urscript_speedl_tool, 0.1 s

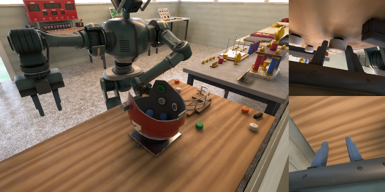R -299 301 426, -1 100 0, 81 1 59, 40. L 53 532 912, 45 66 61, -81 0 59, 41. Base. Camera 556, 0 51 86, 100 0 0

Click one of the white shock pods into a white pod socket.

speedl(in_tool([0.000, 0.000, 0.000, 0.00, 0.00, 0.00]), a=5) # right
rq_move(163) # right
speedl(in_tool([0.000, 0.000, 0.000, 0.00, 0.00, 0.00]), a=5) # left
rq_move(252) # left
set_base([0.000, 0.000, 0.00])
